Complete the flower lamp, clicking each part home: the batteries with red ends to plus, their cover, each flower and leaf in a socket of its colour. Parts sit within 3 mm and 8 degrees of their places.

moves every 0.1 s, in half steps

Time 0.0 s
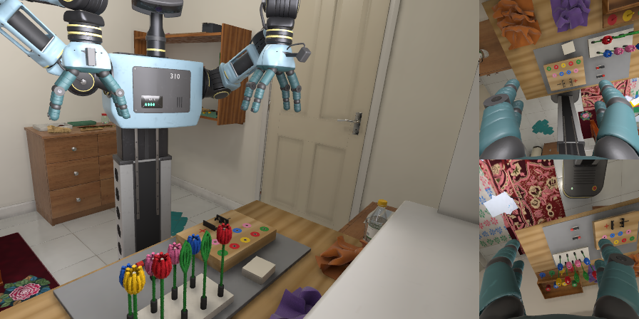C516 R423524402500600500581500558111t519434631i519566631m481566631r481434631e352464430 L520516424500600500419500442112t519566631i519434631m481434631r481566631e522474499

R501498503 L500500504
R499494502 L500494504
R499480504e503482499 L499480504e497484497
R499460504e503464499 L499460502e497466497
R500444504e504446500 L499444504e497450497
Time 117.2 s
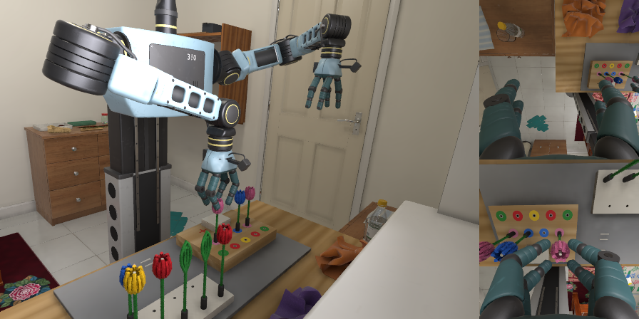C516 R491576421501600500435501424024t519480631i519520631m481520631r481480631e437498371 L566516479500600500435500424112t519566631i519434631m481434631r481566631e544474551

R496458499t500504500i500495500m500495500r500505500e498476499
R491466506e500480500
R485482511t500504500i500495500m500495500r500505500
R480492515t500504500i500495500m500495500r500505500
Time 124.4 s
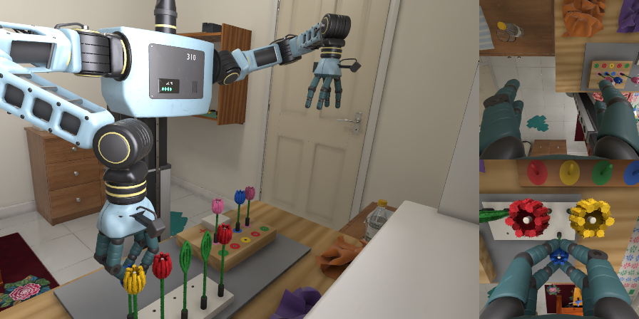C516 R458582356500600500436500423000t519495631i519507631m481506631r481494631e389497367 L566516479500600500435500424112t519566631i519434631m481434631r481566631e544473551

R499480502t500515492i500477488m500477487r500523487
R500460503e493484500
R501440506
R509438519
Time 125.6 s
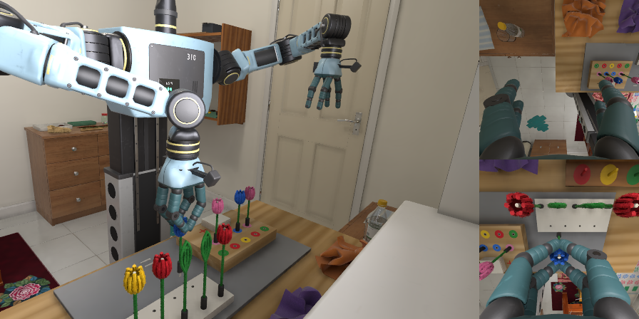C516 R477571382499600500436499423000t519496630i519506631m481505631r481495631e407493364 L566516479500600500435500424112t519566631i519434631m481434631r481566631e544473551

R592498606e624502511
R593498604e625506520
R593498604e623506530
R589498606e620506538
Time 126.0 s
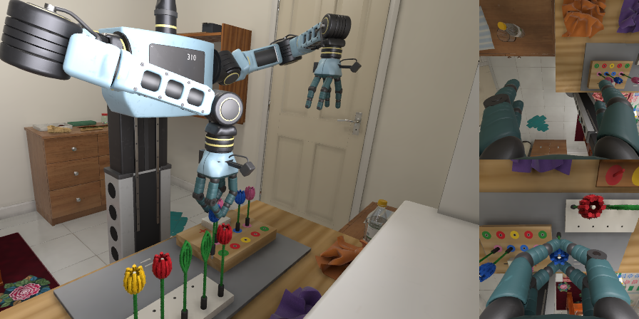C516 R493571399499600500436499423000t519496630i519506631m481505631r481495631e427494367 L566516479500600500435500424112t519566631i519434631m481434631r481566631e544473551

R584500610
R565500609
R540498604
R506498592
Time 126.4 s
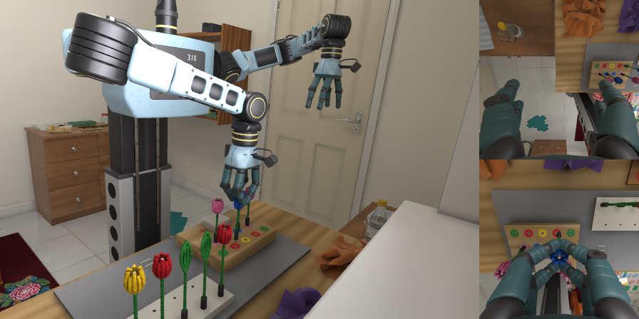C516 R505571417499600500436499423000t519496630i519506631m481505631r481495631e445495375 L566516479500600500435500424112t519566631i519434631m481434631r481566631e544473551

R472498578
R453498560
R452498540
R465504522
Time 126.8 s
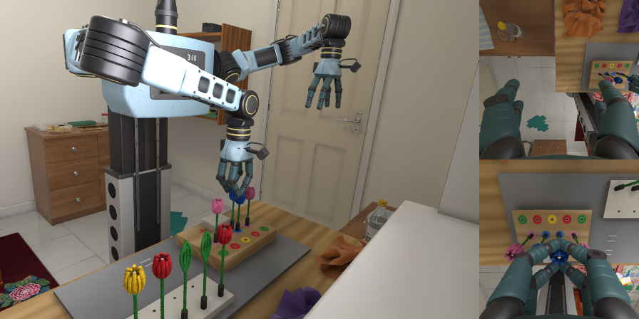C516 R500571428500600500436500423000t519496630i519506631m481505631r481495631e447495377 L566516479500600500435500424112t519566631i519434631m481434631r481566631e544473551

R480514511
R490516503
R496512502
hold
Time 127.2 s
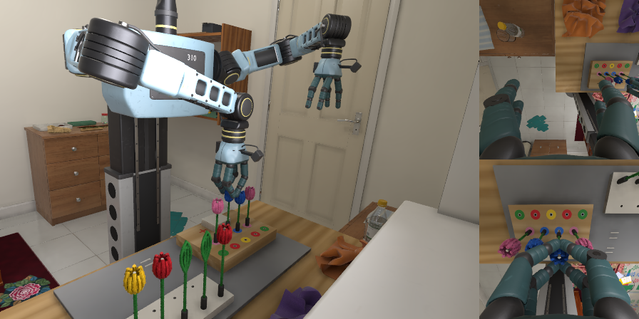C516 R498573429500600500436500423000t519496630i519506631m481505631r481495631e447496376 L566516479500600500435500424112t519566631i519434631m481434631r481566631e544473551

hold
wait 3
R497500498
hold
hold
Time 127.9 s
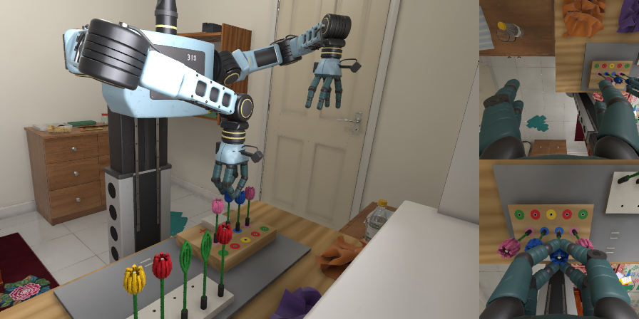C516 R498573429500600500436500423000t519496630i519506631m481505631r481495631e447496376 L566516479500600500435500424112t519566631i519434631m481434631r481566631e544473551

hold
R498500496
R498502496
R498504496
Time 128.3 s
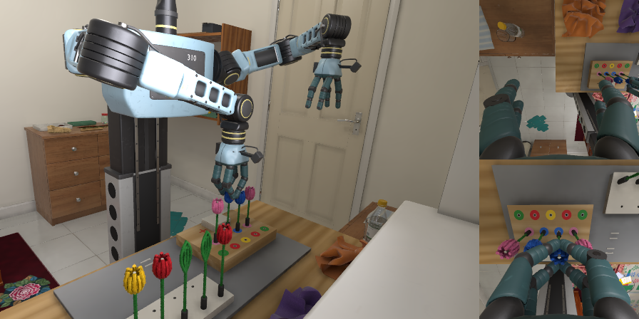C516 R498574429500600500436500423000t519496630i519506631m481505631r481495631e447496376 L566516479500600500435500424112t519566631i519434631m481434631r481566631e544473551

R498508499
R498512499
R497514500
hold
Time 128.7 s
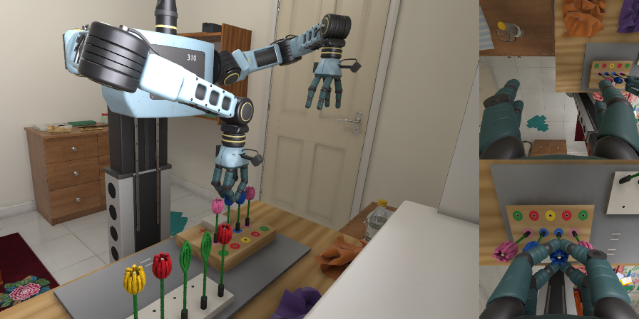C516 R498576429500600500436500423000t519496630i519506631m481505631r481495631e447497376 L566516479500600500435500424112t519566631i519434631m481434631r481566631e544473551

R496506499
hold
hold
hold
R497504500t499517490i500474483m500473483r500527483
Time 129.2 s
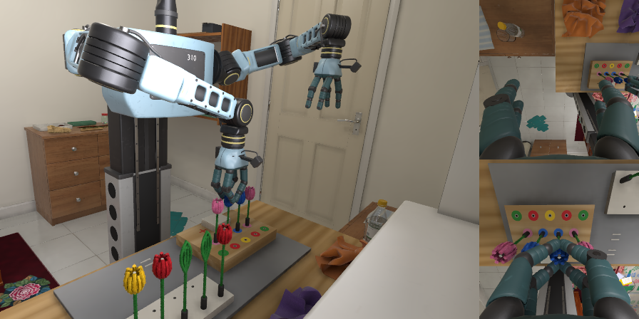C516 R498576429500600500436500423000t519496630i519506631m481505631r481495631e447498376 L566516479500600500435500424112t519566631i519434631m481434631r481566631e544473551

R496510502t499522487i500468478m500467477r500532477
R496510502t500513491i500477485m500477485r500523485
Rt500497498i500497496m500498496r500502496
Rt500485501i500512500m500513500r500487500
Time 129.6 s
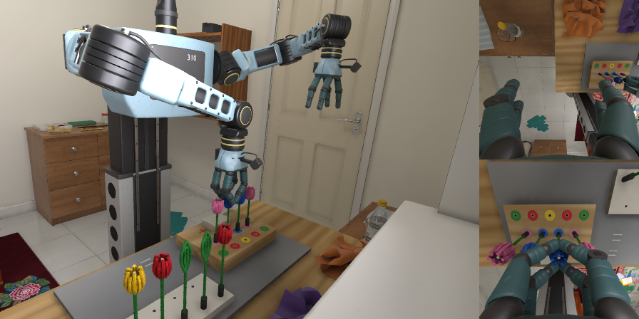C516 R498578429500600500436500423000t519493629i519506629m481506630r481494630e447498377 L566516479500600500435500424112t519566631i519434631m481434631r481566631e544473551

Rt500485502i500515502m500515501r500485501
Ri500514502
Ri500510501m500510501
Rt500499500i500504500m500504500
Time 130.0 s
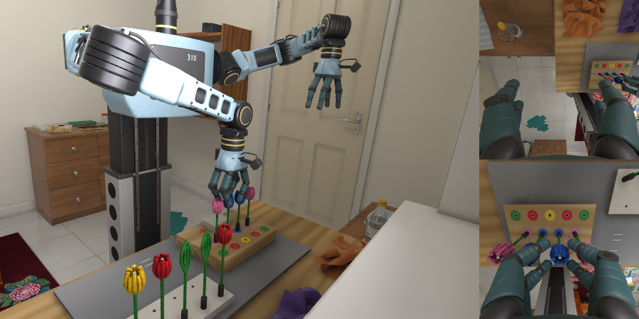C516 R498578429500600500436500423024t519480632i519521631m481521631r481481631e447498377 L566516479500600500435500424112t519566631i519434631m481434631r481566631e544473551

R497498500i500501500m500501500r500499500
R497488500i500499500m500499500
R497476500
R497462500
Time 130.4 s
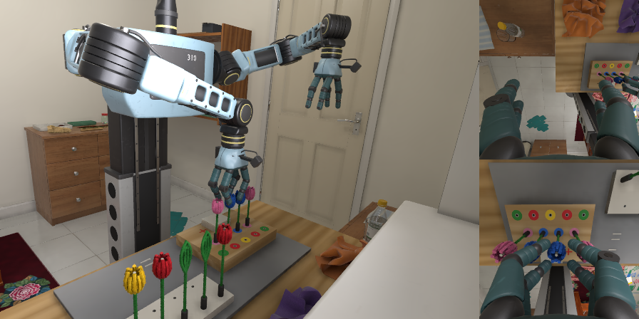C516 R498575429500600500436500423024t519480631i519521631m481520631r481480631e447498377 L566516479500600500435500424112t519566631i519434631m481434631r481566631e544473551

R496458499t500506500i500495500m500495500r500505500
R490466503
R484480508t500506500i500495500m500495500r500505500
R480492515t500506500i500495500m500495500r500505500
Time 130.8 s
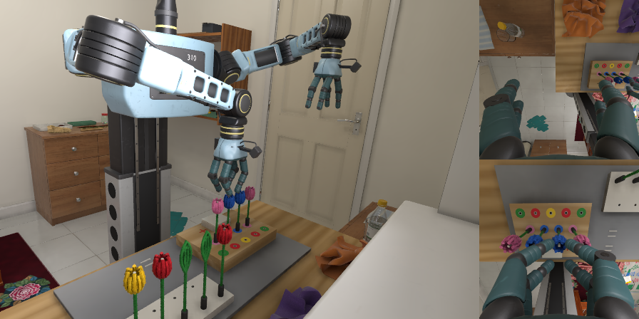C516 R496570430500600500436500423013t519486631i519516631m481516631r481485631e446495376 L566516479500600500435500424112t519566631i519434631m481434631r481566631e544473551

R479498517t500506500i500495500m500495500r500505500
R482502515t500506500i500495500m500495500r500505500
R487506508t500506500i500495500m500495500r500505500
R492512504i500495500m500495500r500505500
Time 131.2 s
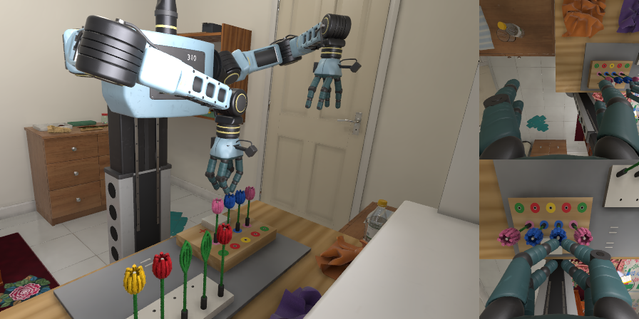C516 R494571432500600500436500423000t519494632i519510631m481510631r481490631e446495376 L566516479500600500435500424112t519566631i519434631m481434631r481566631e544473551

R494520501i500495500m500495500r500505500
R496526499i500495500m500495500r500505500
R496530499t500505498i500493497m500494498r500506497
R496532499t500517490i500475485m500476485r500524484
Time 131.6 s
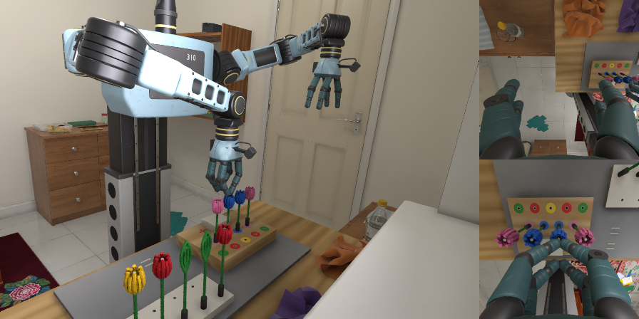C516 R494572432501600499436500423000t519496631i519508631m481506631r481494631e446496376 L565516479500600500435500424112t519566631i519434631m481434631r481566631e544473551

Rt500528481i500461469m500462469r500538468
Rt499531476i500456460m500458459r500542459
Ri500457461
Rm500459460r500541460
hold
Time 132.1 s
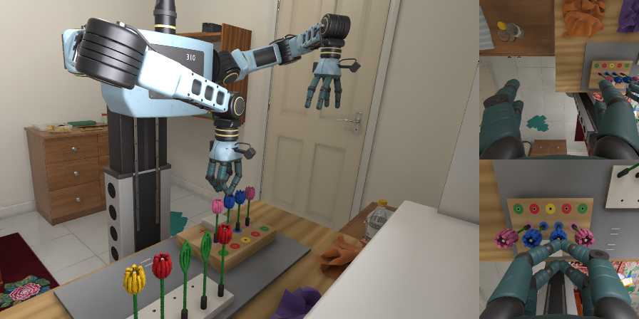C516 R494573432501600498436500423000t519498629i519506629m481505630r481496630e447496376 L565516479500600500435500424112t519566631i519434631m481434631r481566631e544473551

R496518499t500526481i500461467m500462466r500538466
R496504499t500511493i500477486m500478485r500521485
R496488492t500492500i500501499m500503498r500496498e493490495
R497468480t500485502i500512502m500513501r500486501e484480489
R498456457t500487502e466470479
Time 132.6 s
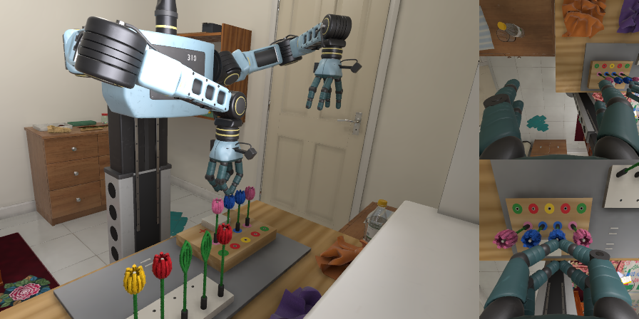C516 R494572431500600499436499423001t519491629i519508629m481508629r481492629e446495376 L566517479500600500435500424112t519566631i519434631m481434631r481566631e544473551

R499458428
R500470400
R503478377500502500500
R505482367
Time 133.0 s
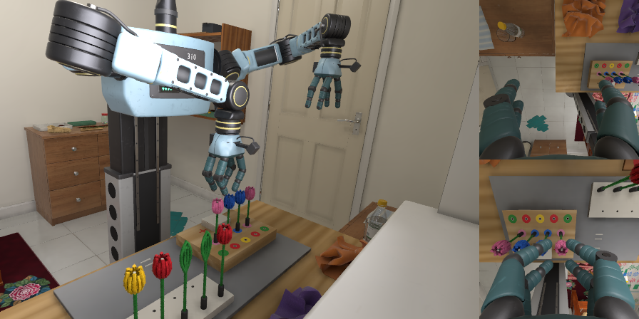C516 R495566417500600500436500423019t519482631i519518631m481517631r481482631e436491370 L566516479500600500435500424112t519566631i519434631m481434631r481566631e544473551

R505486364
R505486364
R504486366
R502488375
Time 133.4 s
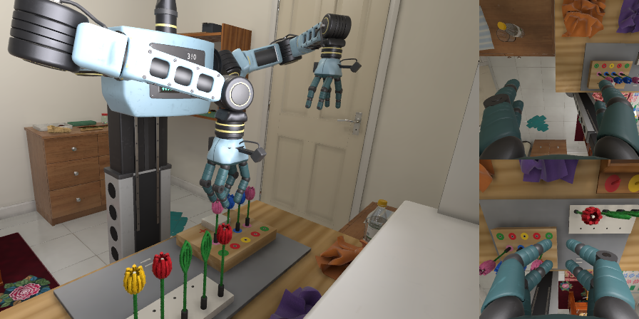C516 R496563394500600501435500424019t519482631i519518631m481518631r481482631e426491367 L566516479500600500435500424112t519566631i519434631m481434631r481566631e544473551

R501490391
R500496417
R501506447
R500510473
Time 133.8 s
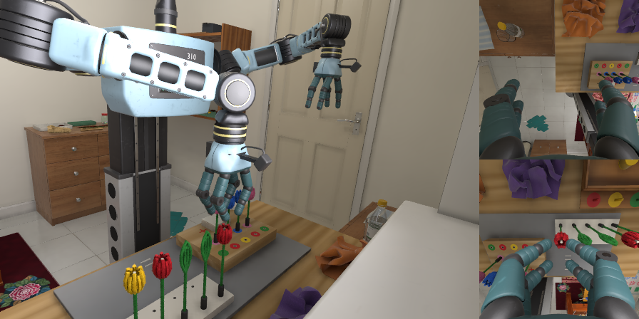C516 R497562379500600501435500424019t519482631i519518631m481518631r481482631e423491366 L566516479500600500435500424112t519566631i519434631m481434631r481566631e544473551

R498510489
hold
hold
hold
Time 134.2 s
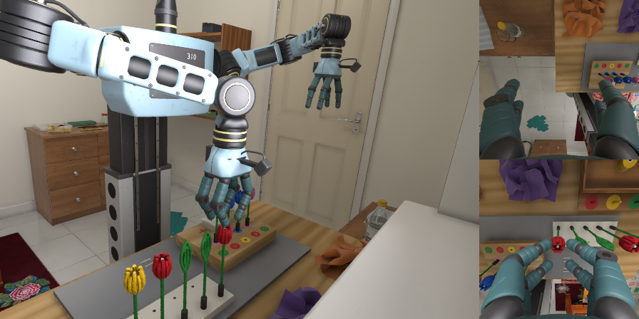C516 R497564377500600500435500424019t519482631i519518631m481518631r481482631e423492366 L566516479500600500435500424112t519566631i519434631m481434631r481566631e544473551

R498508503
R499518504
R499532504
R500542503t500505500i500495500m500495500r500504500
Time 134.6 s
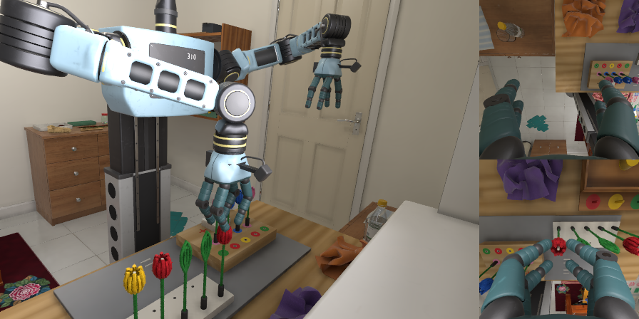C516 R497567378500600500435500424019t519482631i519518631m481518631r481482631e423493366 L566516479500600500435500424112t519566631i519434631m481434631r481566631e544473551

R499540502501500498500
R496532502t500505500m500495500r500504500
R497518500t500501500
Rt500506498i500491497m500491497r500509497
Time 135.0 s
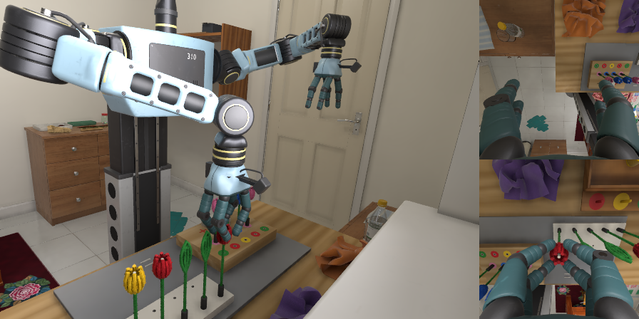C516 R497572378500600501435501424009t519487631i519513631m481513631r481486631e424495366 L566516479500600500435500424112t519566631i519434631m481434631r481566631e544473551

Rt500510496i500485494m500485494r500515494
Rt500513494i500481491m500481491r500519491
Rt500512494i500482491m500481490r500519491
Rt499511495i500483491m500482490r500517491
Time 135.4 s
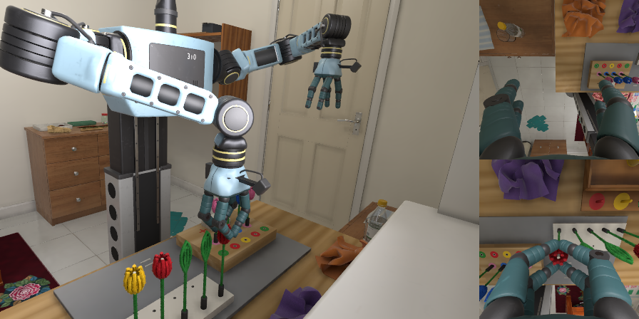C516 R497572378500600501435501424000t519494628i519506628m481505628r481493628e424495366 L566516479500600500435500424112t519566631i519434631m481434631r481566631e544473551

Rm500485492
Rm500485492r500515492
Rt500509496
Rt500499503i500501503m500501503r500499503
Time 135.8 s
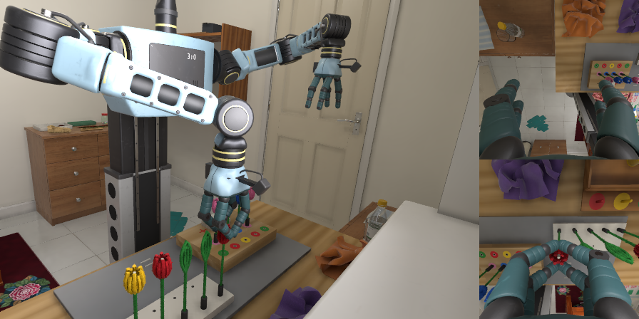C516 R497572378500600501435501424000t519494628i519505628m481505628r481494628e424495366 L566516479500600500435500424112t519566631i519434631m481434631r481566631e544473551

hold
Rt500501502m500500502
Rt500503501i500497501m500498501r500503501
R497502500t500504499i500494498m500495498r500506498
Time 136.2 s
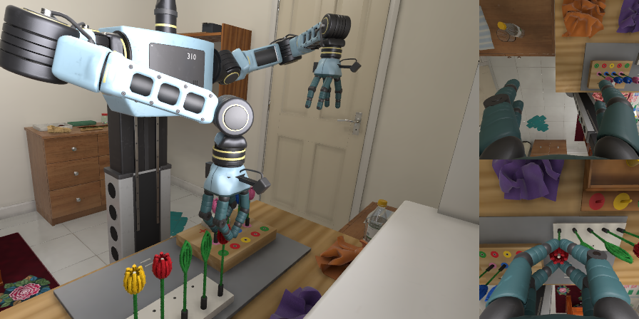C516 R497572378500600500435501424000t519494632i519507632m481506631r481493631e424495366 L566516479500600500435500424112t519566631i519434631m481434631r481566631e544473551

Rt500510495i500485493m500485493r500515493
Rt500516491i500476486m500477487r500523487
R497494500m500477487
R497482500
R499462502
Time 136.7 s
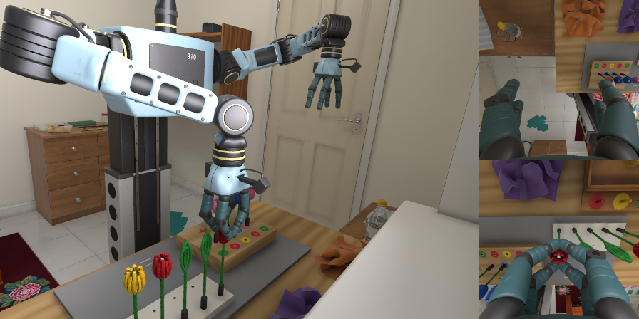C516 R497571378500600501435501424000t519496631i519506631m481505631r481494631e424495366 L566516479500600500435500424112t519566631i519434631m481434631r481566631e544473551

R499442504
R503436517e502470501
R509448533e512472504
R519466560
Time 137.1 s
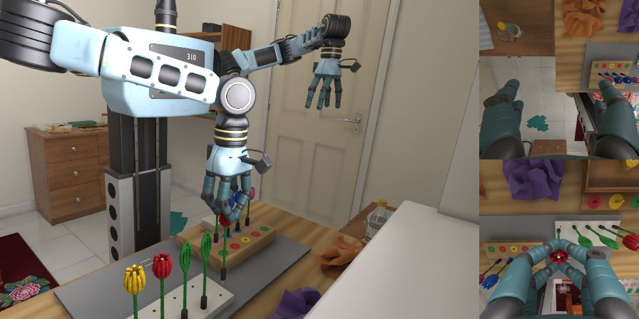C516 R497563380501600500435501424000t519496631i519506631m481505631r481494631e423491366 L566516479500600500435500424112t519566631i519434631m481434631r481566631e544473551

R531484588
R540494611
R543498623
R544498626
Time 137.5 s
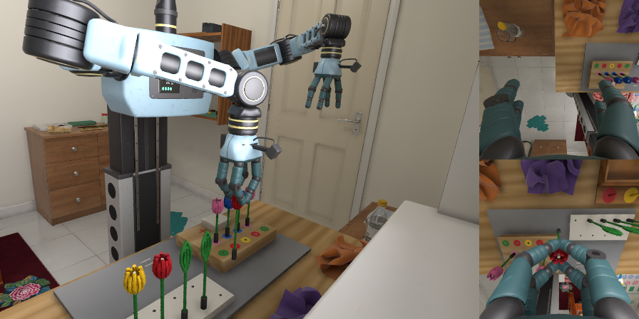C516 R504561396500600500435500424000t519496631i519506631m481505631r481494631e433490369 L566516479500600500435500424112t519566631i519434631m481434631r481566631e544473551

R542498628
R542498628
R542500628
R541500619
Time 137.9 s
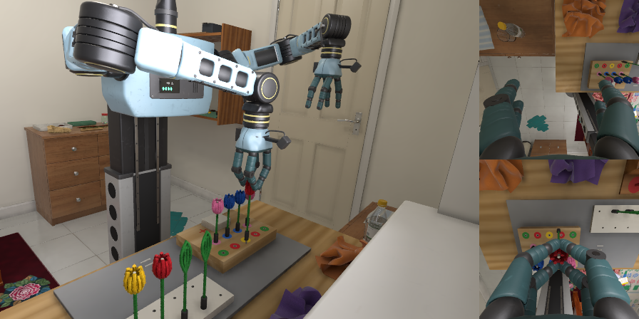C516 R511561417500600500435500424000t519496631i519506631m481505631r481494631e447491377 L566516479500600500435500424112t519566631i519434631m481434631r481566631e544473551

R536500606e572498561
R528498586e556496552
R519498560e536502535
R509502536e524504524
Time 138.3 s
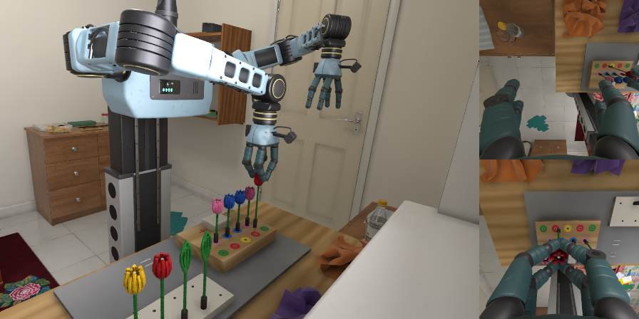C516 R517561432500600500435500424000t519496631i519506631m481505631r481494631e457490385 L566516479500600500435500424112t519566631i519434631m481434631r481566631e544473551

R503512517e510512510
R498516506e507508507
Re502508501
R497506500
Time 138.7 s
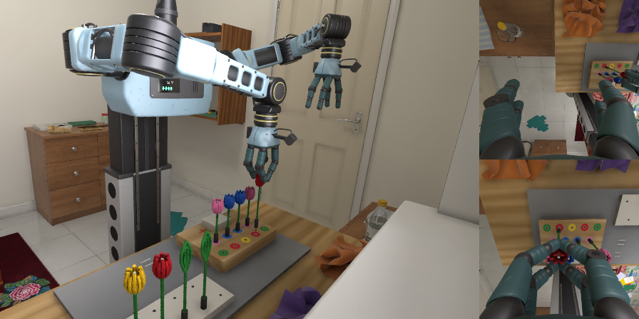C516 R518563434500600500435500424000t519496631i519506631m481505631r481494631e459492387 L566517479500600500435500424112t519566631i519434631m481434631r481566631e544473551

hold
hold
hold
R496502495
R496504492
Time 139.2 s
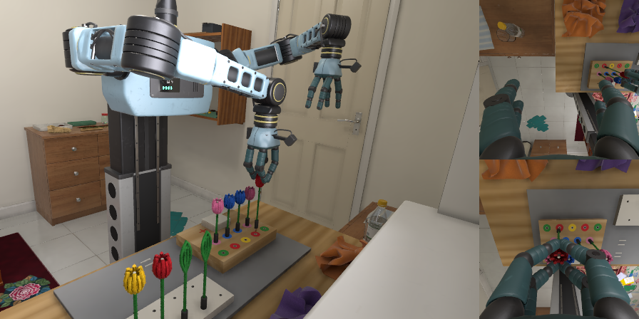C516 R518563434500600500435500424000t519496631i519506631m481505631r481494631e459492387 L566516479500600500435500424112t519566631i519434631m481434631r481566631e544473551

R496508492
R496510495
R497512498
R496514499
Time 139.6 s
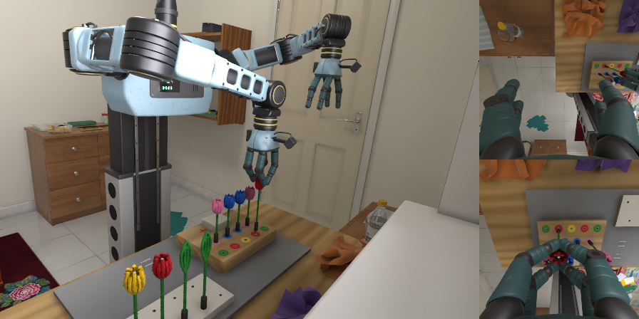C516 R517565433500600501435500424000t519496631i519506631m481505631r481494631e459493386 L566516479500600500435500424112t519566631i519434631m481434631r481566631e544473551

hold
R497506500
hold
hold
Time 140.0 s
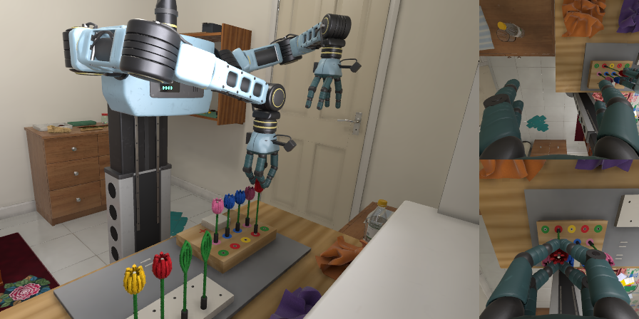C516 R517566433500600500435500424000t519496631i519506631m481505631r481494631e459493387 L566516479500600500435500424112t519566631i519434631m481434631r481566631e544473551

hold
R496504502t499518490i500472482m500473483r500527483
R497510505t499522486i500467476m500468477r500532477
Rt500514491i500476484m500478485r500523485
Rt500497498i500497496m500498496r500503496
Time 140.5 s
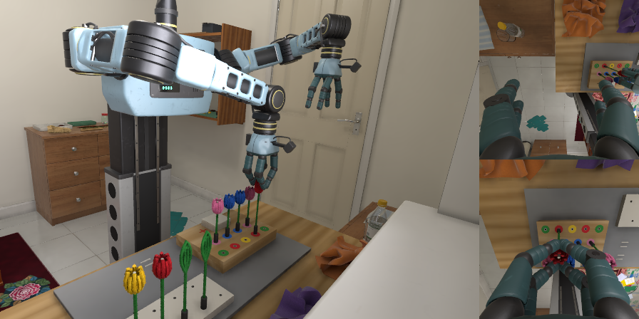C516 R517567434500600500435500424000t519496630i519506631m481504631r481494631e459494387 L566516479500600500435500424112t519566631i519434631m481434631r481566631e544473551

R497502500t500486501i500513500m500514500r500488500
Rt500486501i500515501m500515501r500486501
Rt500489502m500514502
Ri500510501m500510501
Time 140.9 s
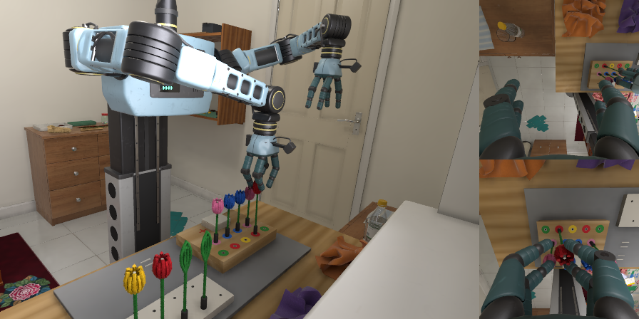C516 R517568434500600500435500424019t519482631i519517631m481517631r481483631e459494387 L566516479500600500435500424112t519566631i519434631m481434631r481566631e544473551

Rt500498500
Ri500502500m500502500
R497488500i500499500m500499500
R497476500
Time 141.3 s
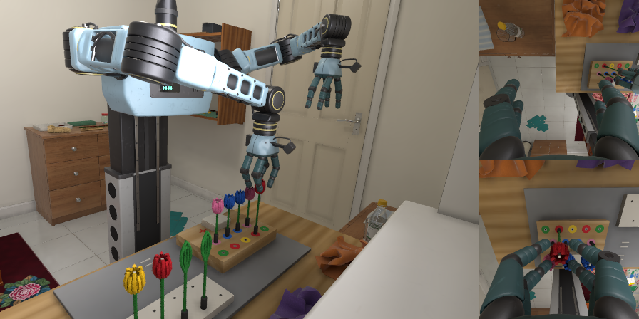C516 R517567434500600500435500424025t519480631i519522631m481522631r481480631e459494387 L566516479500600500435500424112t519566631i519434631m481434631r481566631e544473551

R497462500
R496456499t500505500i500495500m500495500r500505500
R490466503i500495500
R484480508t500505500i500495500m500495500r500505500
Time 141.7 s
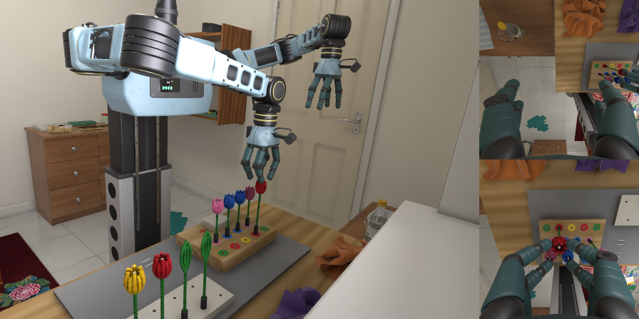C516 R517561434500600500435501424018t519483631i519518631m481518631r481483631e458491386 L566516479500600500435500424112t519566631i519434631m481434631r481566631e544473551

R480492515t500505500i500495500m500495500r500505500
R480498515t500505500i500495500m500495500r500505500
R482500512t500505500i500495500m500495500r500505500
R487504508t500505500i500495500m500495500r500505500
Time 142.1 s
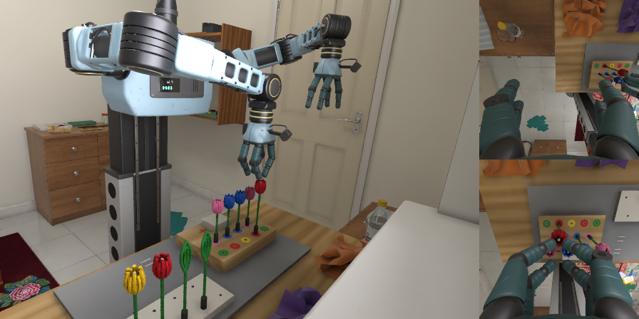C516 R514561436500600500435500424007t519489631i519512631m481512631r481489631e458491386 L566516479500600500435500424112t519566631i519434631m481434631r481566631e544473551

R492512504t500505500i500495500m500495500r500505500
R493520503t500505500i500495500m500495500r500505500
R497526500i500495500m500495500r500504500
R496530499t500506497i500489495m500490495r500510495
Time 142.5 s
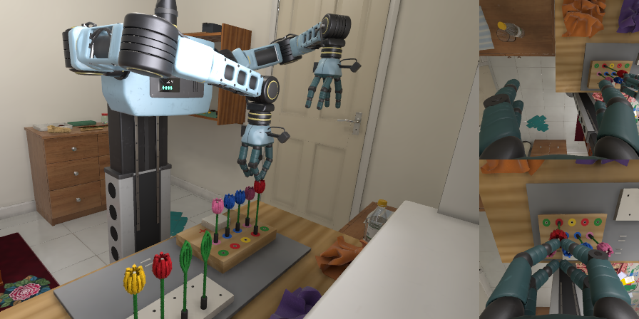C516 R514562437501600500435501424000t519495631i519510632m481507631r481493632e458491386 L566516479500600500435500424112t519566631i519434631m481434631r481566631e544473551

R496530499t500518489i500470481m500473482r500528481
Rt500527480i500457464m500460465r500540464
Rt500528479i500456460m500459460r500542459
Rm500459461
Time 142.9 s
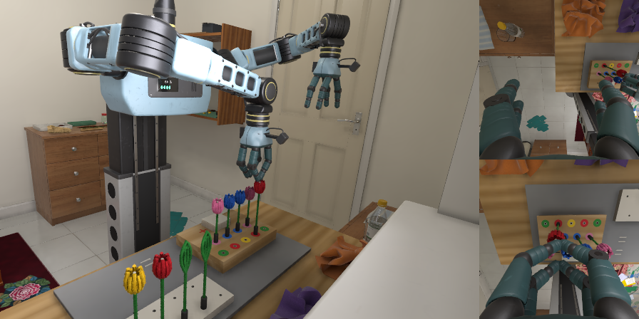C516 R513563436502600499435500424000t519498628i519507630m481505630r481496630e458492386 L565516479500600500435500424112t519566631i519434631m481434631r481566631e544473551

Rr500541460
hold
R500516503t499523483i500460466m500463466r500538465
R500502503t500509494i500477485m500479485r500521485
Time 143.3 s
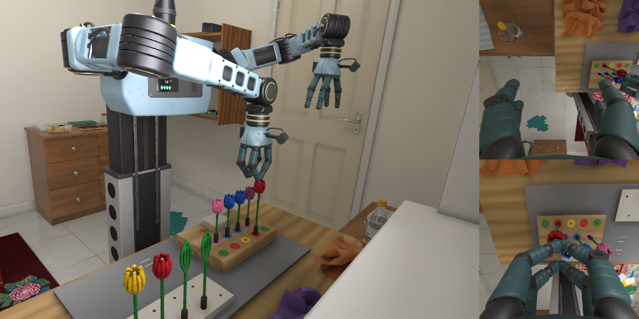C516 R513563436501600499435500424000t519498628i519507630m481505630r481496630e458492386 L565516479500600500435500424112t519566631i519434631m481434631r481566631e544473551

R496484495t500491502i500501499m500503499r500497499
R489468480503498502500t500484503i500511501m500513501r500487501
R476458454
R458464421
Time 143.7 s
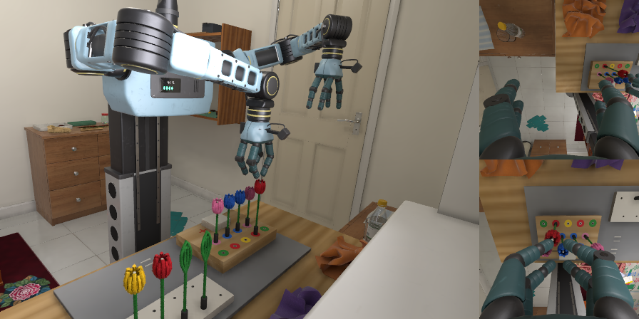C516 R512559432500600500436500423015t519483631i519515630m481515630r481485631e456490384 L566517479500600500435500424112t519566631i519434631m481434631r481566631e544473551

R443476397
R437486377r500498500
R437492370
R437496368
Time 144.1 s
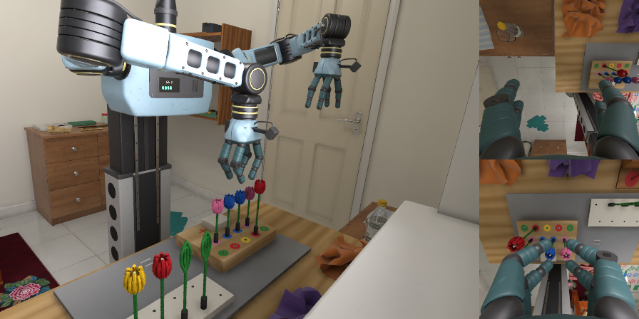C516 R503556413501600501436501423019t519482631i519518631m481518631r481482631e441488373 L566516479500600500435500424112t519566631i519434631m481434631r481566631e544473551

R435500369e395492458
R435502369e396494466
R435502369e401502474
R435504369e402510480
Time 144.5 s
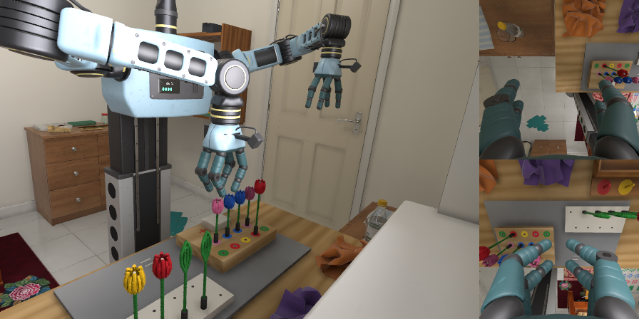C516 R493556391501600501436501423020t519482631i519518631m481518631r481482631e423488366 L566516479500600500435500424112t519566631i519434631m481434631r481566631e544473551

R434508368497500500500e409508487
R435510369
R435512369
R437514370
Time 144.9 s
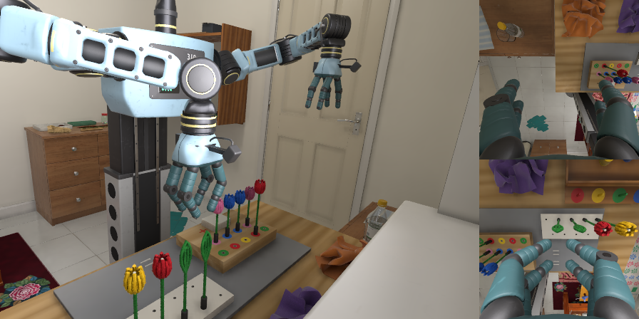C516 R482558370501600500436501423020t519482631i519518631m481518631r481482631e408489365 L566516479500600500435500424112t519566631i519434631m481434631r481566631e544473551

R440518380
R447520392
R458522417
R472524446
